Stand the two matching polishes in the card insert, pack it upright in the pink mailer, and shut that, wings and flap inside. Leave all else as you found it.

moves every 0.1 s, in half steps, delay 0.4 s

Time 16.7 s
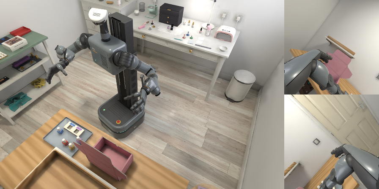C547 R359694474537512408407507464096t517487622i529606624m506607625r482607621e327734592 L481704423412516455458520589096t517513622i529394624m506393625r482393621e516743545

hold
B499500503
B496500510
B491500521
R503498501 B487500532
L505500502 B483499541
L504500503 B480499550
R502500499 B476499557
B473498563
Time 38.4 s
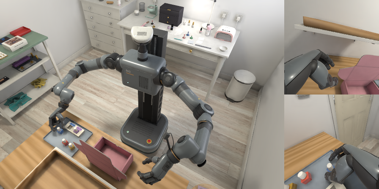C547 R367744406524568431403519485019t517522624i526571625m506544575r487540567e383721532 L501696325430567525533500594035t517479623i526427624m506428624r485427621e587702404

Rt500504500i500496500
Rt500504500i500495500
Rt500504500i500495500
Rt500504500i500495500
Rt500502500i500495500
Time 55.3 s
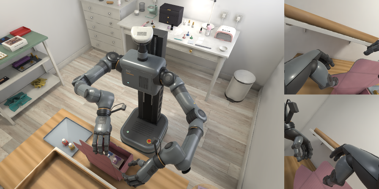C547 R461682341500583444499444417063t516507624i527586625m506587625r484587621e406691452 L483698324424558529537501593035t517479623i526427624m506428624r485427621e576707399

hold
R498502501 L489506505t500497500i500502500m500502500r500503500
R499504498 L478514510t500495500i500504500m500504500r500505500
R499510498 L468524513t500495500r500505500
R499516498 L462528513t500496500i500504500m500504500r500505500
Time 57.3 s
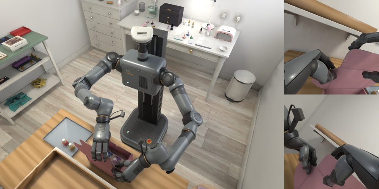C547 R461691341499582443498443418063t516507624i527587625m506587625r484587621e405695453 L469708329423557529537503593004t517466624i524445625m506446624r487445621e573713399

R522530534i500498500 L502502504495500503500t502482494i500505497m500503498
R519536526502500499500i500495500 Lm500503499
R516542519502504499500i499493500e500526504 Li500503499r500503499
R514548511503512501500i499492500e511520495 Lr500504498
R513548505503520501500i499491500e515502489
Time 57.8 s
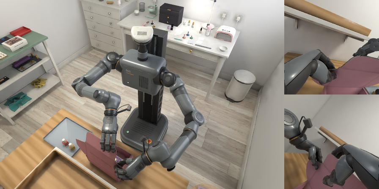C547 R468694353500582442498442418065t516507624i528591624m506587625r484587621e402699456 L471709331421556525537512592000t516464624i524450622m506447623r487444621e577716401

R512546501503524501500i499491501e518482483 Lr500503499
R506540495503524501500e519470480
R502536490503524501500m500499500e524472480 Lt502486495
R498532487503522501500m500498500e526470479 Li500505498m500504498
R497528488503518501500i500501500m500497500e519472484
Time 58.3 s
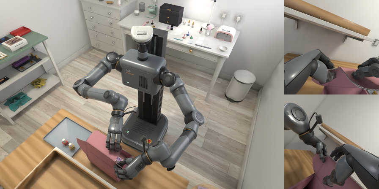C547 R472704357493581442487442420063t516507624i527586624m506587625r484587621e404700454 L470709331420556524537513592000t516463623i524449623m506446624r487444621e576716401

R494524487504514498500i500504500m500496500e515482489
R493514490504508498500r500499500e508482494
R493510494i500503500m500495501e501484497
R494494501502494499500m500499501e488472508 L499500498502500499500
R494480505502486499500m500501500r500497500e476464516 L498500496504500498500
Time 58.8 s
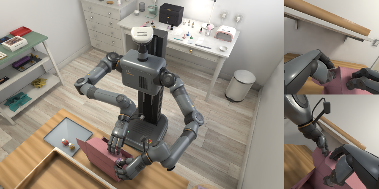C547 R472710355483581444474442423062t516507624i527583625m506589624r484588621e410693450 L471709331420556524537512592000t517463623i524448623m506446624r487444621e576716401

R490460502501476497500r500499500e465458525 L497500495505500497500
R483450497502470499500e460462532 L497498493507500497500
R475444485502468499500m500501500e461474534 L494496492508500494500
R474446477501472497500e469490528 L495496494508500494500
R483462482499482498500e484496514
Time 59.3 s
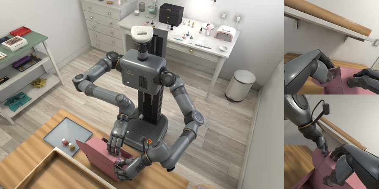C547 R471707355488582444481442420062t516507624i527586625m506586624r484586621e406685453 L470709330421556526537510592000t517463623i524448623m506447624r487445621e575715401

R493484494e495494504 Lt501491497i500504498m500503499
R500496500e500498500 L500498500
Lr500501500
hold
R496498502t501502500i500499500m500497500r500497500 Lt501493498i500503499m500502499
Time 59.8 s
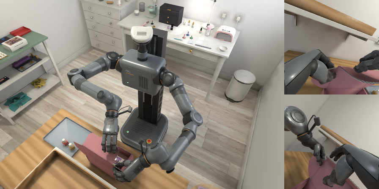C547 R467697352499582443497443418063t516507624i527587625m506587624r484586621e400681458 L469708329423557529537504593000t517463623i524448623m506447624r487445621e573713399

R490492511500502496500t501508500i499493500m500492500r501492500 Lt500498500i500501500m500501500
R479484525502504490500t500511500i499490500m500488500r501488500 Lt500501500i500499500m500499500r500499500
R461474543503508483500t500511500i499489500m500490500r500495500 Lt500501500i500499500
R442468556504510476500t500503500i500495500m500495500r500495500 Lt500501500i500498500m500498500r500498500
R432474552504512471500t500503500i500496500m500498500 Lt500502500i500497500m500497500r500497500
